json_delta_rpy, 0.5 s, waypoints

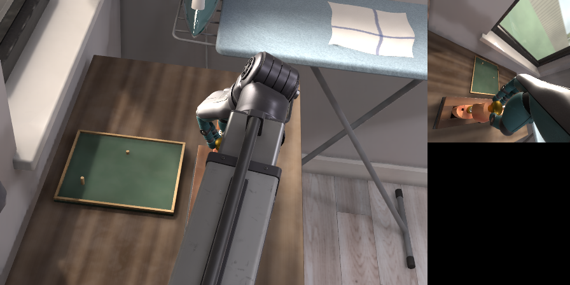R 649 23 275, 12 -20 -97, 51 85 -11, 22, tips 14 28 121, 24 65 123, 6 66 122, -8 29 68, -16 30 59. Base. Camera -167 -30 1053, 72 6 -69, 17 -98 9

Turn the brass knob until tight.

{"arm": {"position": {"x": 0.7, "y": 1.0, "z": 0.2}, "rotation": {"roll": -0.4, "pitch": -1.2, "yaw": -62.9}, "grip": 0.08, "thumb": {"thumb_x": 2.8, "thumb_y": 16.8, "thumb_z": -5.6}, "index": {"index_x": -1.6, "index_y": -9.1, "index_z": -2.1}, "middle": {"middle_x": -0.7, "middle_y": -8.5, "middle_z": -2.8}, "ring": {"ring_x": -0.1, "ring_y": -0.7, "ring_z": -3.1}, "little": {"little_x": -0.4, "little_y": 1.1, "little_z": -1.5}}}
